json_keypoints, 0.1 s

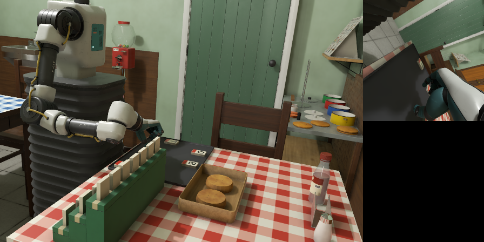R 425 -150 54, 46 23 -86, -9 97 21, 31, tips 15 15 124, 15 79 126, 6 43 74, -10 40 66, -22 39 60. Base. Camera 853 -1178 498, -29 91 -29, 94 33 7
{"arm": {"points": [369.9, -177.8, 157.8, 426.9, -175.4, 49.1, 422.2, -125.6, 59.8], "thumb": [15.3, 14.8, 124.5], "index": [15.2, 78.5, 125.6], "middle": [6.2, 43.4, 73.9], "ring": [-9.9, 39.9, 65.8], "little": [-21.6, 39.4, 59.5]}, "base": [0.0, 0.0, 0.000]}

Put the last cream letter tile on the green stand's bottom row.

{"arm": {"points": [400.0, -137.4, 167.2, 435.5, -136.7, 49.7, 432.3, -86.7, 60.2], "thumb": [15.1, 14.6, 124.5], "index": [15.4, 78.9, 125.7], "middle": [6.2, 43.8, 73.3], "ring": [-9.9, 40.3, 65.6], "little": [-21.0, 39.5, 59.0]}}
